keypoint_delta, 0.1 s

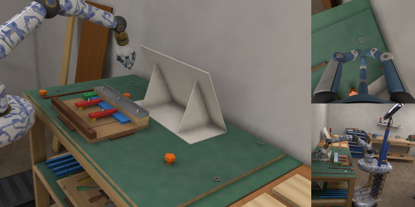R -100 468 1560, 19 88 44, 95 -5 -31, 10, tips 0 -13 146, 12 7 146, -11 7 147. Base. Camera 593, 3 39 92, 100 -8 0

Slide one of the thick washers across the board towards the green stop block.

R503533527499495508508493507t500501501i499500501m500500500
